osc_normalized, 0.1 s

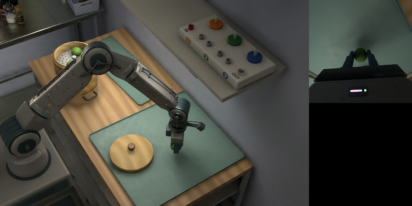R 595 -198 58, 1 0 -100, -61 -79 -1, 39. Base. Camera -54 -1014 1442, 37 56 -74, 85 -53 2

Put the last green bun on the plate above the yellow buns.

[-0.047, 0.114, 0.080, 0.003, 0.005, 0.000, 0.31, 0.000, 0.000, 0.000]
